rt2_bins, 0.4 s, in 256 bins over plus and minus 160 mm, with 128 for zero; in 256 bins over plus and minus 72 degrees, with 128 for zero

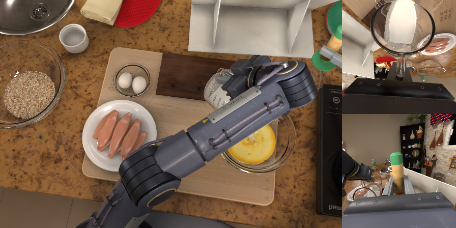R 551 -274 1258, 53 85 -7, 85 -53 1, 26. L 487 -56 1175, 38 51 -77, -80 59 0, 13. Base. Camera 119 3 1914, 33 7 -94, 14 -99 -2

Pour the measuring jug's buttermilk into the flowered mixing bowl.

0 128 128 128 128 128 128 255 126 117 132 136 121 123 255 128 128 128
